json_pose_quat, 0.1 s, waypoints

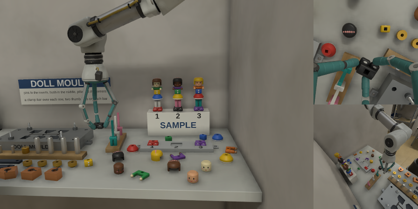R 333 -318 110, 0 0 -100, 36 93 0, 30, tips 0 -21 199, 20 10 200, -19 11 199. Base. Camera -541 -339 344, 96 -20 -20, -21 -98 -3
{"arm": {"position": [0.333, -0.318, 0.110], "rotation": [0.000, 0.182, 0.983, -0.001], "gripper": 0.030, "thumb": [0.000, -0.021, 0.199], "index": [0.020, 0.010, 0.200], "middle": [-0.019, 0.011, 0.199]}, "base": [0.000, 0.000, 0.000]}

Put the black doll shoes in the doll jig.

{"arm": {"position": [0.331, -0.353, 0.130], "rotation": [0.000, 0.182, 0.983, 0.002], "gripper": 0.015, "thumb": [0.000, -0.016, 0.197], "index": [0.010, 0.006, 0.196], "middle": [-0.010, 0.007, 0.197]}}
